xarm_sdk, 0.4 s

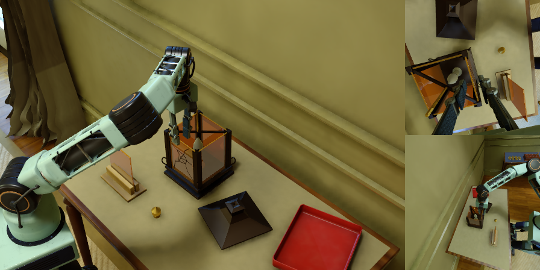R 521 109 226, -1 0 -100, -97 -24 1, 32. Base. Camera 0 -965 1285, 36 65 -66, 87 -50 -2
arm.set_servo_cartesian([521.1, 109.4, 226.3, 179.2, 0.2, -76.2])
arm.set_gripper_position(199)
base.move(0.0, 0.0, 0.0)

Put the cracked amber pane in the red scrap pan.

arm.set_servo_cartesian([521.0, 109.4, 195.5, 179.9, 0.5, -76.2])
